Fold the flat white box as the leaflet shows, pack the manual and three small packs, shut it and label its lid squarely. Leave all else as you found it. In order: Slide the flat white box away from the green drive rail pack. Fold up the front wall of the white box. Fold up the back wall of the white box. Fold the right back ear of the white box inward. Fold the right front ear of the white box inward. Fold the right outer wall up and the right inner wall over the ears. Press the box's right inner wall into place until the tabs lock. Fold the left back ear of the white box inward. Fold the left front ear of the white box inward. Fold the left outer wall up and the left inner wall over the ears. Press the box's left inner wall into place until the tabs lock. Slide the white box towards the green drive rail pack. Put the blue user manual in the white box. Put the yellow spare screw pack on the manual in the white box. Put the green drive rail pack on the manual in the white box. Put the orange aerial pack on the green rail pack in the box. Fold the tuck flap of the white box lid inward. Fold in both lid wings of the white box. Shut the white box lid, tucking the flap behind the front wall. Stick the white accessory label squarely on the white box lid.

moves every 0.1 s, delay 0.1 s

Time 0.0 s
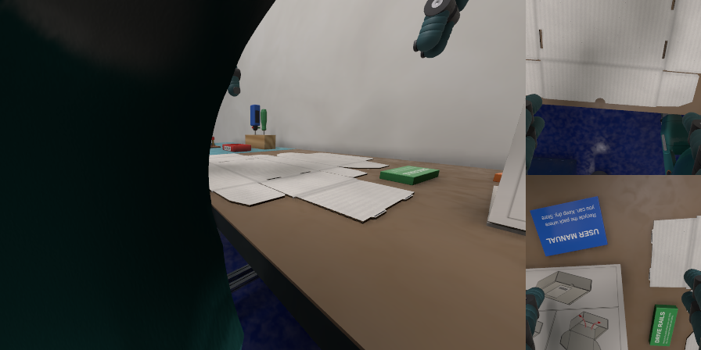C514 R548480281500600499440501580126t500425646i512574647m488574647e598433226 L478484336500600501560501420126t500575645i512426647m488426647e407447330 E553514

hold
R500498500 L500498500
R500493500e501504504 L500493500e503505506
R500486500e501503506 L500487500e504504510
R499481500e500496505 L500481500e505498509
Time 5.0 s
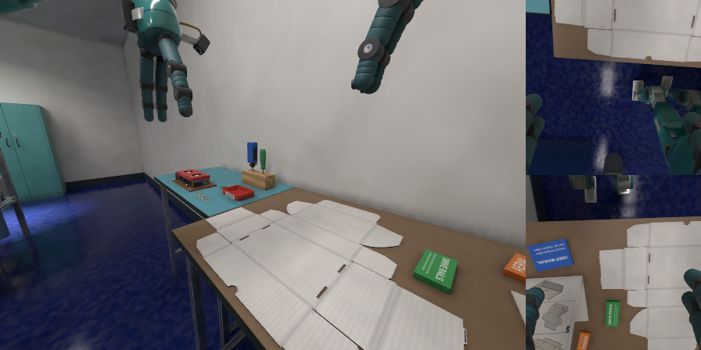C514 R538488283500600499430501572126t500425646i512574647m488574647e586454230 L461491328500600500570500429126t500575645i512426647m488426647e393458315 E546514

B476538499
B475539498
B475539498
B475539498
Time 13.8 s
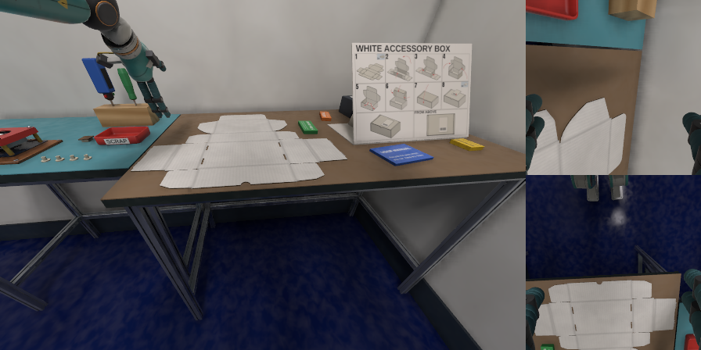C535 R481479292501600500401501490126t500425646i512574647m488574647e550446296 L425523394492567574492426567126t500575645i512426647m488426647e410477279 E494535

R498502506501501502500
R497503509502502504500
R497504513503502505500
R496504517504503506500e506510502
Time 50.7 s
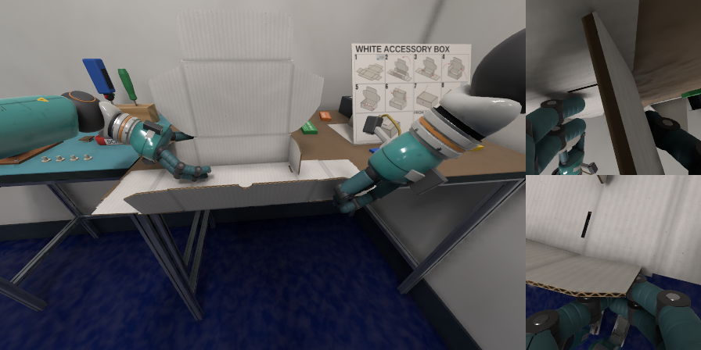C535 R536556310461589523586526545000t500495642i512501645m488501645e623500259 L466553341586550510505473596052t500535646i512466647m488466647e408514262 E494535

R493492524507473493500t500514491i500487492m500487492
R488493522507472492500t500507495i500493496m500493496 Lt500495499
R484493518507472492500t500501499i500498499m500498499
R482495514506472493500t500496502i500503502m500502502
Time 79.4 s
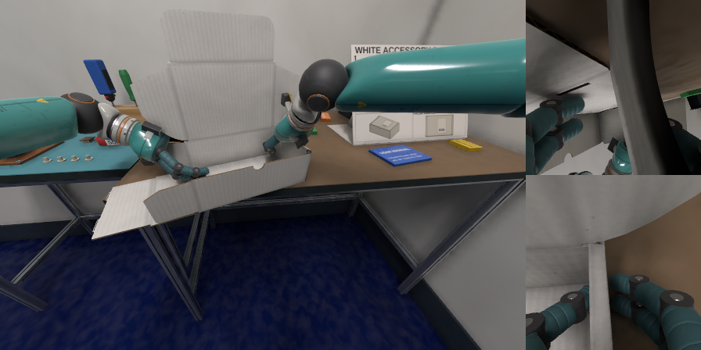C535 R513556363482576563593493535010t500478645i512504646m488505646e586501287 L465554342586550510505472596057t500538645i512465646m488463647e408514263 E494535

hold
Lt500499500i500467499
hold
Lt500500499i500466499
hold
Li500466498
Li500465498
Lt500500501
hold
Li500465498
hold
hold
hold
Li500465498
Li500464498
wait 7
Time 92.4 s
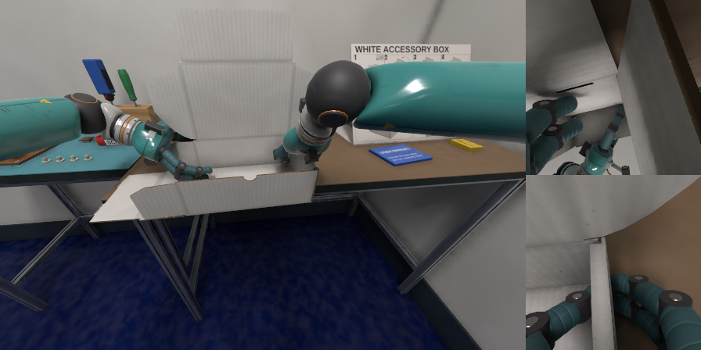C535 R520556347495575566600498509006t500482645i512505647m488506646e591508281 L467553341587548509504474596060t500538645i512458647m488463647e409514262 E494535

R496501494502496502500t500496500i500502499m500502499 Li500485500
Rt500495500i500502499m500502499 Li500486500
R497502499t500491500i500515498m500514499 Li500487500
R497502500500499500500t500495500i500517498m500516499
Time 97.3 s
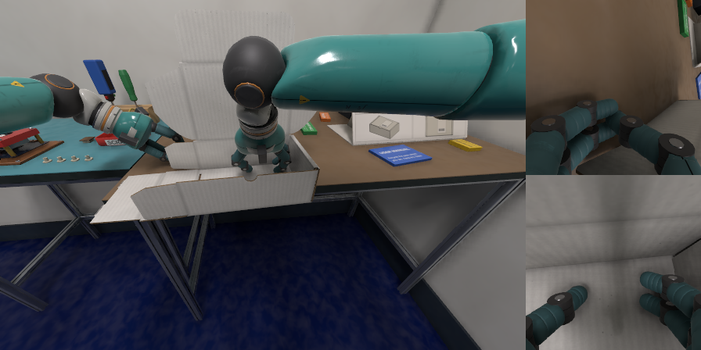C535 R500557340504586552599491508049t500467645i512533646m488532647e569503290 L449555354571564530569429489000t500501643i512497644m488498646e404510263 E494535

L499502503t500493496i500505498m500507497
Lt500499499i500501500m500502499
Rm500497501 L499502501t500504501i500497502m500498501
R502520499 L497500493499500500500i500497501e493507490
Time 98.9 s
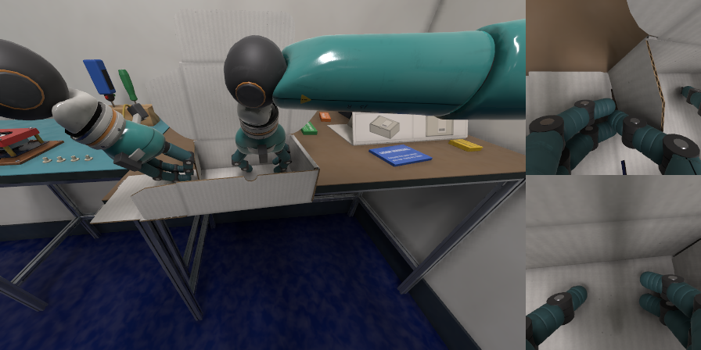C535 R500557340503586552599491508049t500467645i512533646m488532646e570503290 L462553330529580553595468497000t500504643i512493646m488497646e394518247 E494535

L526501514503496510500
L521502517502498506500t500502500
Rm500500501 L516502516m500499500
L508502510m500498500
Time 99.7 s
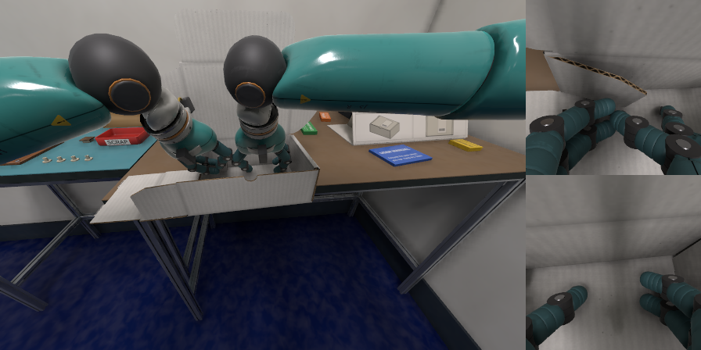C535 R500557340503586552599491508049t500467645i512533646m488533646e570503290 L473553336516580558598480501000t500505643i512494646m488495646e406519257 E494535

Lt500500501i500499500m500499500
L499502500t500502501
L492502493
Rt500490502 L484501487499500498500t500501500m500501500
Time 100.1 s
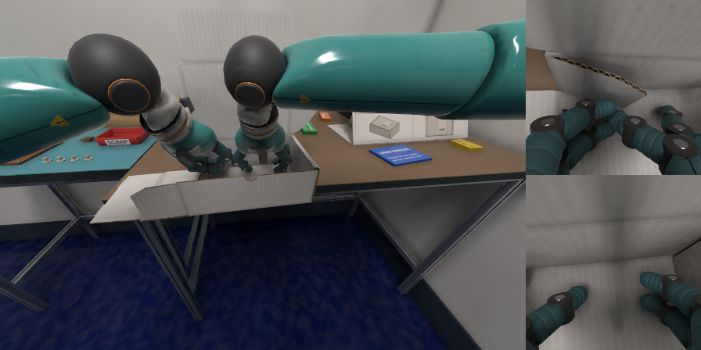C535 R500557340503586552599491508049t500467645i512533646m488533646e570503290 L473553336516580558598480500000t500504643i512494646m488495646e406519256 E494535

Rm500501501 L478498485497502494500
L475493487496504491500t500490495i500508497m500510496
L484476490t500493497i500506498m500506497
L495460489498502497500t500500501i500500501m500501500
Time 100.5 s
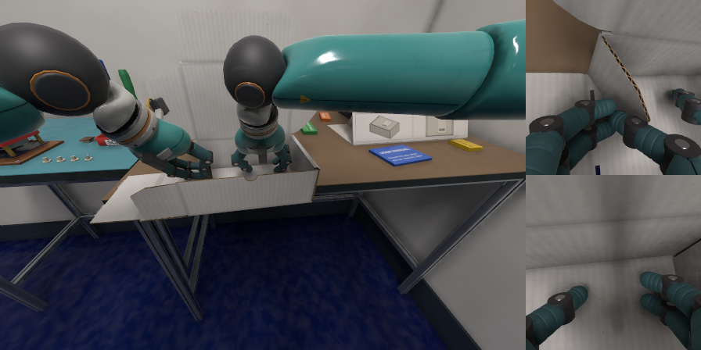C535 R500557340503586552599491508049t500467645i512533646m488533646e570503290 L465551329524580555596472499000t500504643i512494645m488496646e395517249 E494535

L497459478494503498500i500499500m500499500
L492469465489505498500i500499500e483483497
Rt500489502m500501502 L487484454485507498500e480487487
L485497448482509497500m500501500
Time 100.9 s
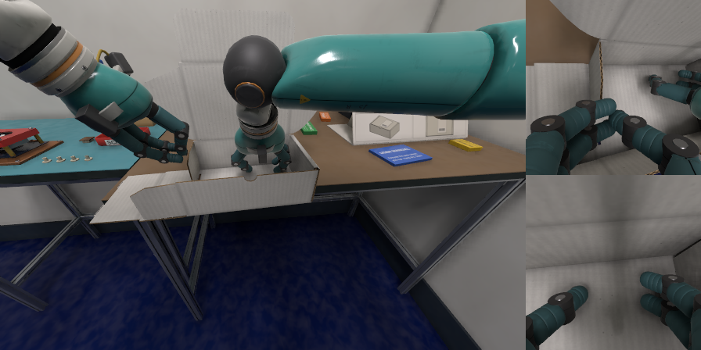C535 R500557340503586552599491508049t500468645i512533646m488533646e570503290 L461534316531584544595468496000t500504644i512494646m488495646e385508246 E494535

L485501447481509497500
L486506450484509498500
L493519468495506500500
L500533487505502503500m500502499
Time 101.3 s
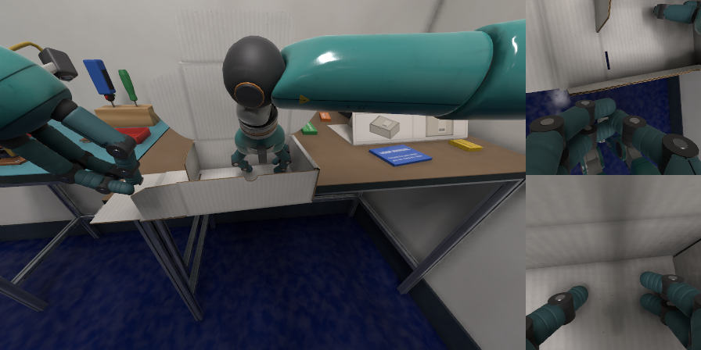C535 R500557340504586552599491508049t500467645i512533646m488533647e569503290 L455535293537590521593463492000t500504644i512494646m488495647e377506236 E494535

L505538499510500504500
L505537506510500504500t500499500
L502532508506500502500
L500525508
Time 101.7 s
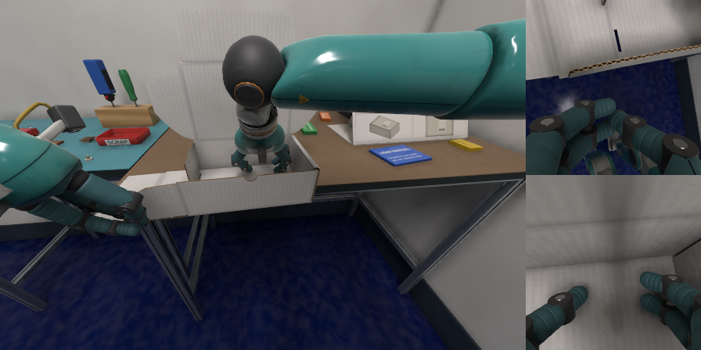C535 R500557340504586552599491508049t500467645i512533646m488533647e569503290 L457551292533589532594470487000t500504644i512494646m488496647e379513229 E494535

L499515505501500500500
Rt500488502
L500502502
hold
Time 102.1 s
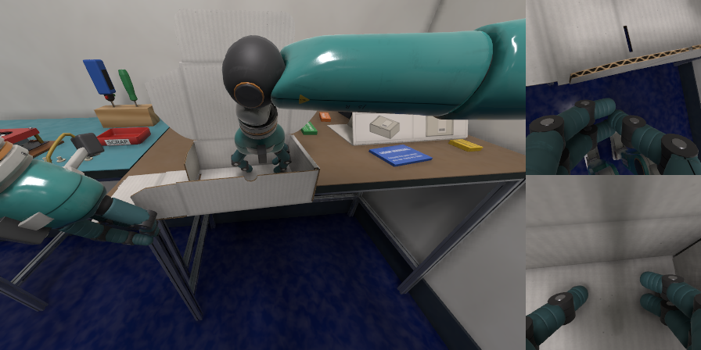C535 R500557340504586552599491508049t500467645i512533646m488533647e569503290 L457556294533588533594470486000t500504644i512494646m488496647e380515228 E494535

L499501503
L494501510
L489500518500502501500
Rm500502501 L489500522502510504500
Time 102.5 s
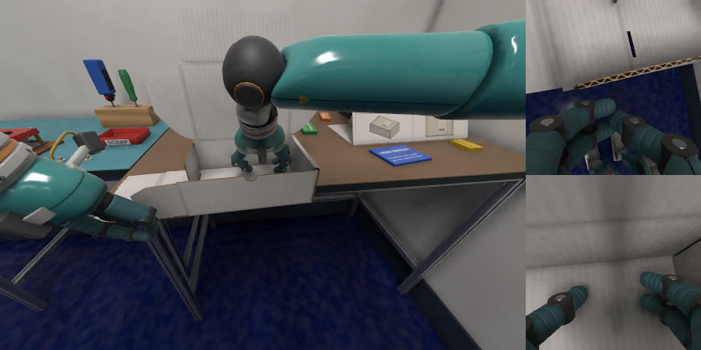C535 R500557340504586552599491508049t500467645i512533646m488533647e569503290 L454556297532589533595471485000t500504644i512494646m488496647e379514229 E494535

L492500524503518507500
L496500525504523509500m500502499
L499500527505526509500
L504500526505528509500
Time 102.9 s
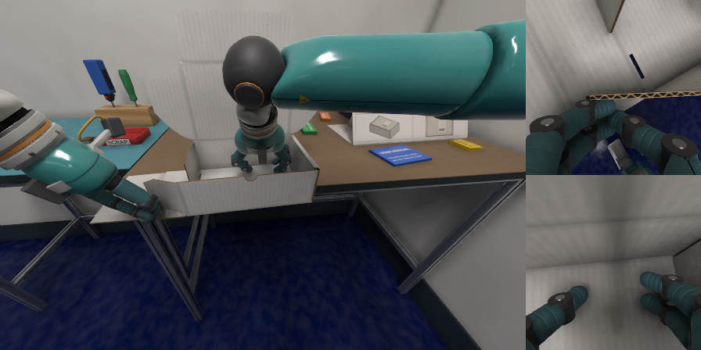C535 R500557340503586552599491508049t500467645i512533646m488533647e569503290 L452555306531590529589482458000t500504644i512494646m488496647e380509236 E494535

L509500524505529509500t500499500
L513501520504529508500e516496527
L516501516504528507500
L517501513504529507500
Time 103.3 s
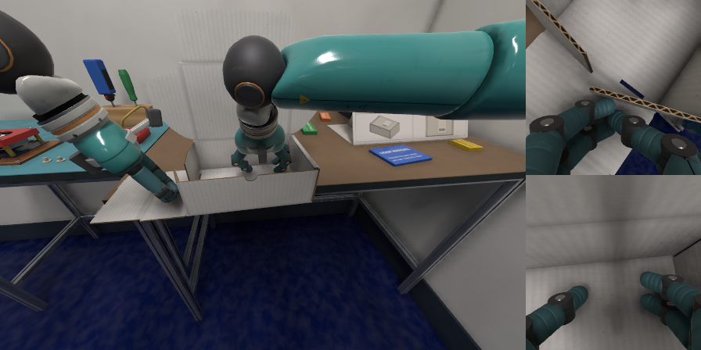C535 R500557340503586552599491508049t500467645i512533646m488533646e570503290 L458555315531593520560498420000t500504644i512494646m488496647e387505251 E494535

L516501510504529507500
L515501508503529507500
L514501506502529506500
L514501505502529506500
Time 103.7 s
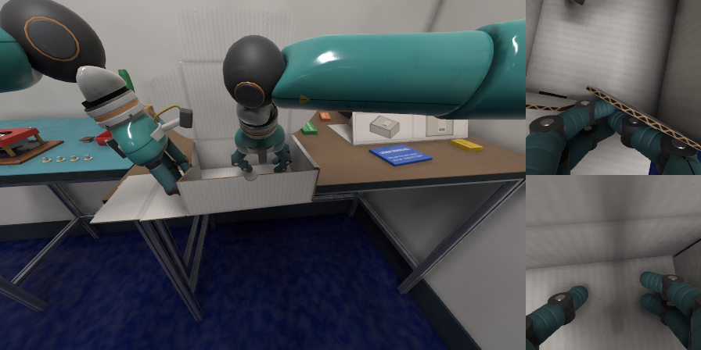C535 R500557340503586552599491508049t500467645i512533646m488533646e570503290 L464555318528595511519506402000t500503644i512494646m488496647e394501261 E494535

L515502504502529505500t500495498i500504499m500506498
Rt500487502 L517502503502529504500t500484491i500513494m500515493
L518502503501530504500t500474482i500521488m500524486
L518502501501529503500t500472480i500522487m500525485
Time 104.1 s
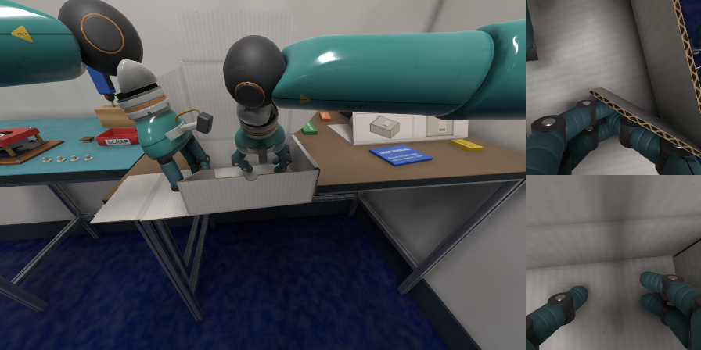C535 R500557340503586552599491508049t500468645i512533646m488533646e570503290 L471555319524597502473509404000t500500642i512496645m488498646e401498268 E494535

L517502498501526503500t500475482
L513502498500520502500m500521487
L509501499500514501500t500478484
L504502500500507501500
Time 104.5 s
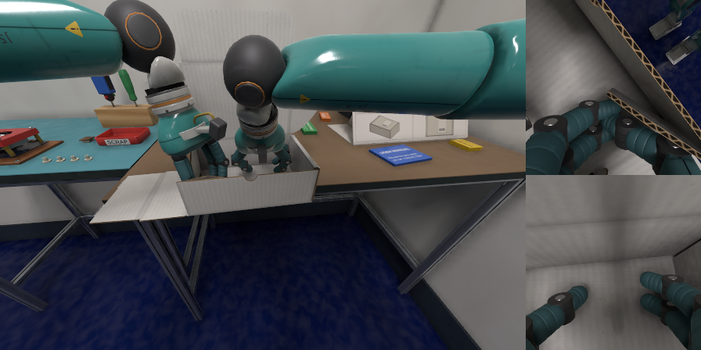C535 R500557340503586552599491508049t500467645i512533646m488533646e570503290 L476555318521598495444508417000t500497641i512498644m488501644e407496272 E494535

Li500518489
L498501502499495500500t500479485i500518490m500519488
L494501503499488499500t500480485i500517490
L489501504500480498500t500480486m500518489
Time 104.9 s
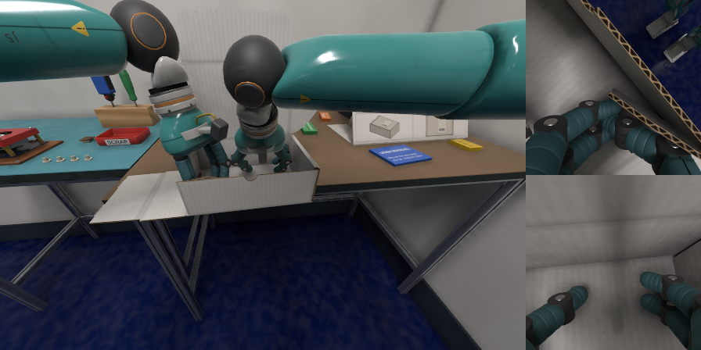C535 R500557340503586552599491508049t500467645i512533646m488533646e570503290 L476555318521598496447508416000t500497641i512498644m488501644e407496272 E494535

L486499504500475498500t500484490i500513493m500515492e484507488
L487488502499475498500t500489493i500509496m500510495
L490476502499476497500t500496497i500503499m500505498
L493466501499478497500t500502500i500499501m500499500
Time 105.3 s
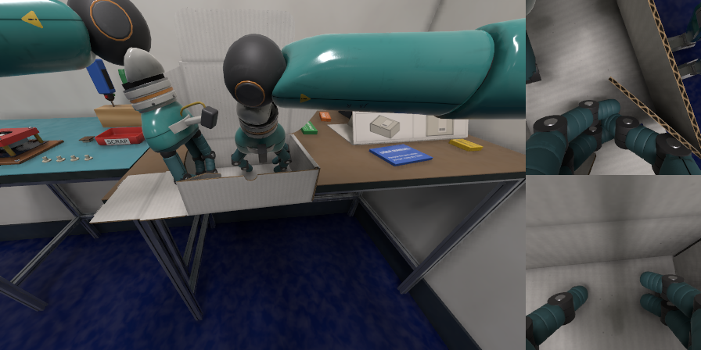C535 R500556340503586551599491508049t500467645i512533646m488533646e570503290 L470549319525597505484509402000t500498642i512497645m488500645e399496267 E494535

L494464500498480497500t500506502i500496502m500496502
L495468502499483498500t500505501i500496501m500498501
L495478502499487498500m500497501
L498489502499493499500t500504501
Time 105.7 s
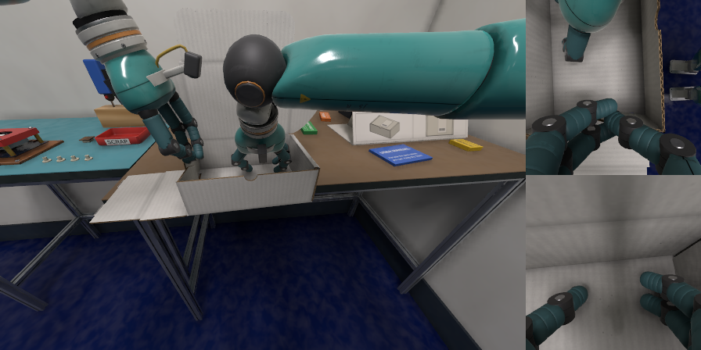C535 R500556340503586552599491508049t500467645i512533646m488533646e570503290 L468536319527596510509508401000t500501642i512495646m488499646e395492267 E494535

L499497502t500504501i500497501
hold
Lt500505501m500496501
Rm500503502
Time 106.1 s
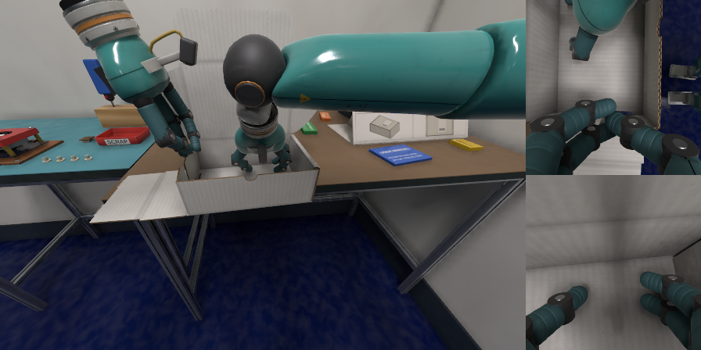C535 R500556340503586552599491508049t500467645i512533646m488533646e570503290 L468533318527596511512508401000t500502641i512493646m488499645e395491267 E494535

hold
L499502501499499499500t500505502m500495502
L495502497498495497500t500514504i500491502m500486504
L490501493497489495500t500530504i500477502m500470504
L483500486495482491500t500537503i500471501m500466503
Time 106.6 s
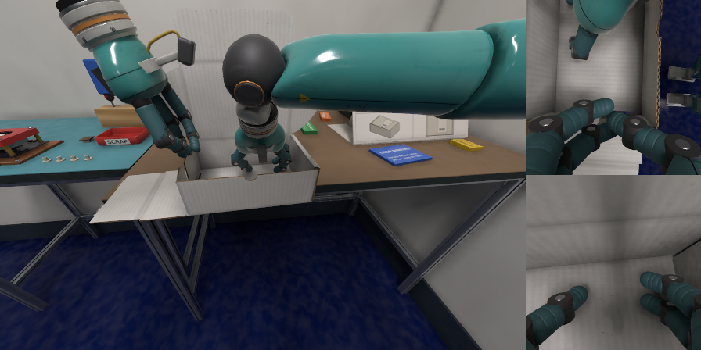C535 R500556340504586552599491508049t500467645i512533646m488533647e569503290 L467533318528595511516506401000t500505642i512491647m488496646e393491265 E494535

L477500480494475488500t500529500i500475499m500470500
L473500476493470486500t500516499m500482498
L472500474492468484500t500505500m500492498
L473503476491468484500e470505445
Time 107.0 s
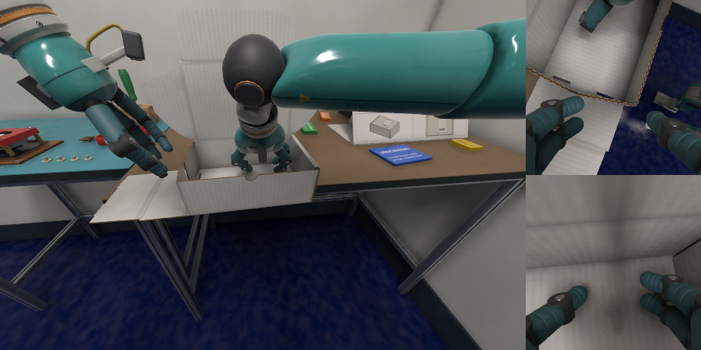C535 R500556340504586551599491508049t500467645i512533646m488533647e570503290 L458533309539591516550494413062t500541645i512463647m488461649e380493251 E494535

L474508479491468484500m500500499
L476515483492468484500t500499500
L478523488492468484500t500499500m500501500
L481528492492468484500i500501500m500501500
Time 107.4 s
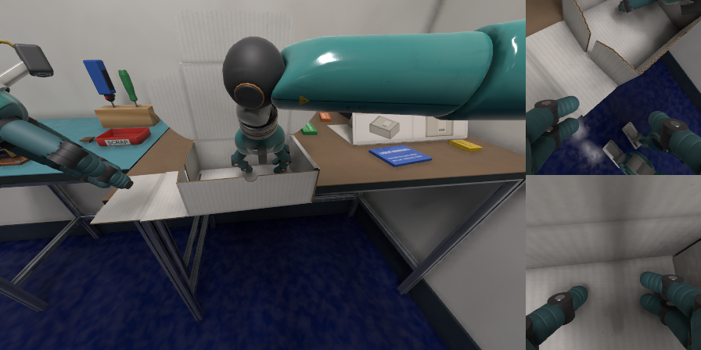C535 R500557340504586552599491508049t500467645i512533646m488533647e569503290 L447536299550582528580469449065t500542645i512460647m488459647e369495226 E494535

L482531494492467484500
Rm500504501 L482532495491467485500t500499501
L482532495491468485500
L482532495492468484500
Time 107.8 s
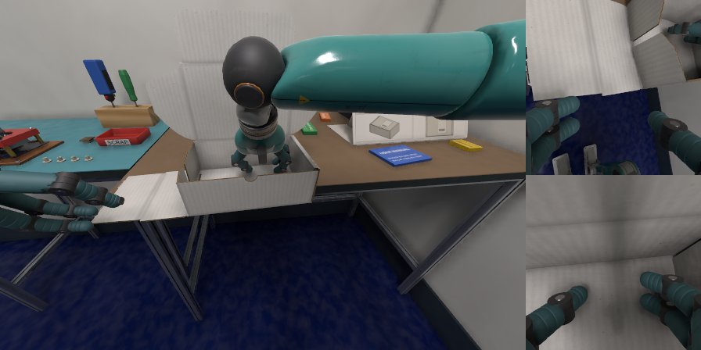C535 R500557340504586552599491508049t500467645i512533646m488533647e569503290 L439548295551574544583445496064t500541645i512461647m488460647e367500208 E494535

L483533495493468484500t500499500
L485534496493470486500
L489535497494475489500
L496538499496484493500
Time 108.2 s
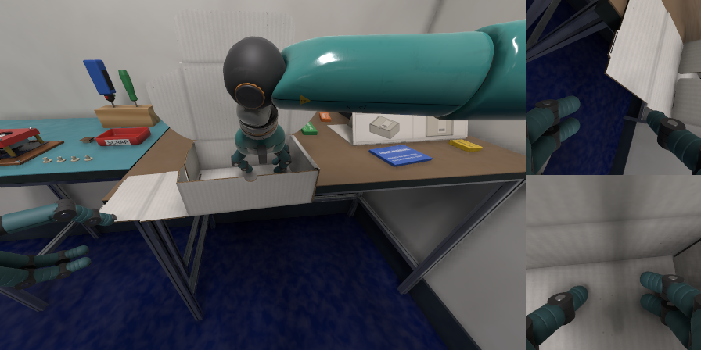C535 R500557340503586552599491508049t500467645i512533646m488533646e570503290 L431562293543568559560429538063t500540646i512461647m488460647e374513192 E494535

L502539502498492497500
L503532509
L502520515
L501511519
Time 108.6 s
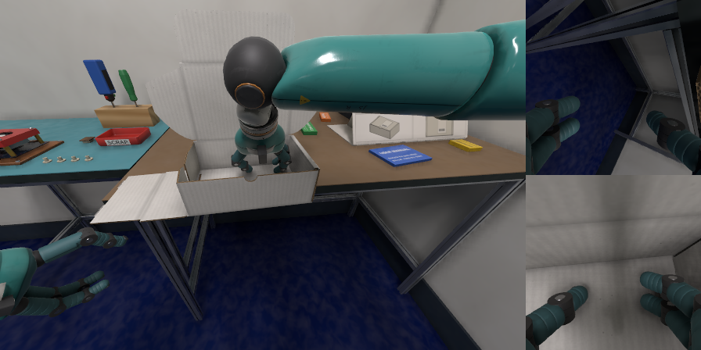C535 R500557340503586552599491508049t500467645i512533646m488533646e570503290 L431578294538567563548427549063t500540646i512461647m488460647e383524188 E494535

L500506518
L499502512
hold
hold
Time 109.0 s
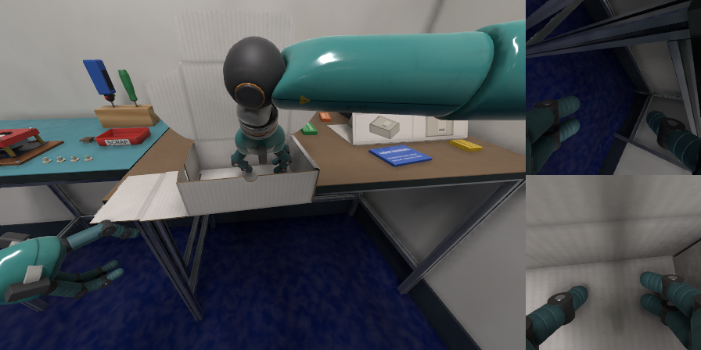C535 R500557340503586552599491508049t500467645i512533646m488533646e570503290 L431580300538568563548427549063t500540646i512461647m488460647e384526194 E494535

L498489501499499499500
Rm500504502 L497476501
L498466502498498499500
L501461503498497499500
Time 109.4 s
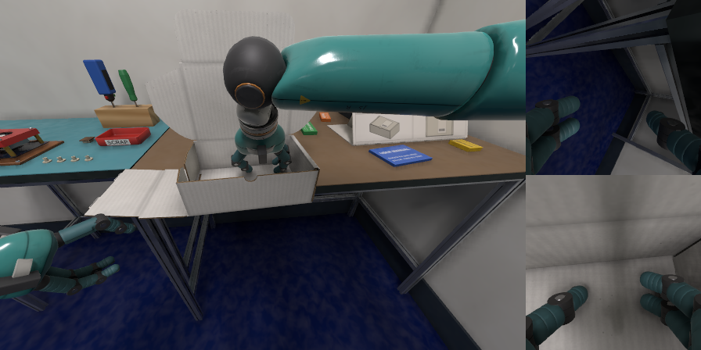C535 R500557340503586552599491508049t500467645i512533646m488533646e570503290 L430575300538567563548427549063t500540646i512461647m488460647e383525193 E494535

L507458504498497499500
L513459504498497499500
L520462505497496499500
L526465506496494499500t500501500
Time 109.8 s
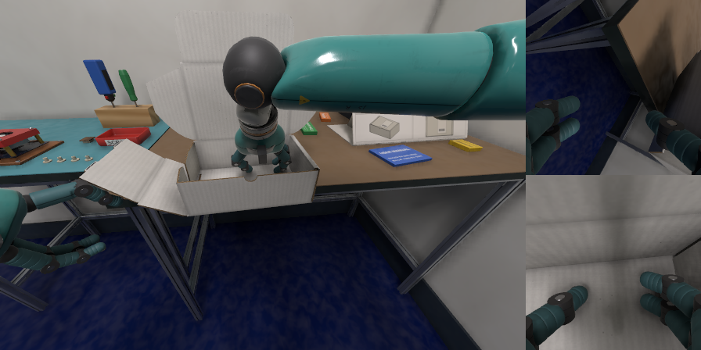C535 R500557340504586552599491508049t500467645i512533646m488533647e569503290 L433557300536569564544428553062t500539646i512461647m488460647e381523195 E494535

L532470506496493499500
L536475506495493499500
L538480507495493499500
L538485507496493498500t500499500i500502500m500503500
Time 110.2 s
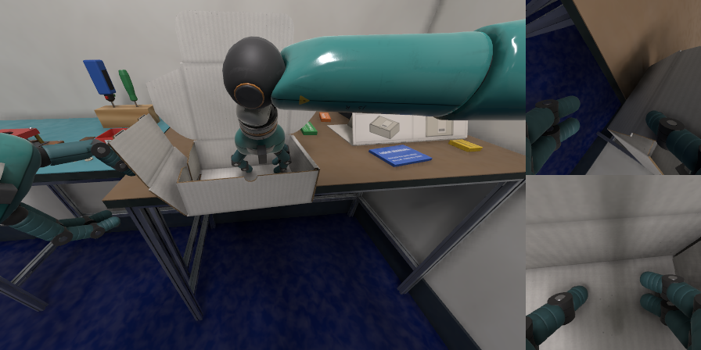C535 R500557340504586552599491508049t500467645i512533646m488533647e569503290 L446543302530572563537430561062t500539646i512461647m488460647e387529209 E494535

L532491506497495498500t500497499i500503499m500503499
L525495506498498498500t500493499i500506499m500506499
L521500507499501498500t500489499i500509499m500508499
L520504508498503499500t500500501i500500501m500501500
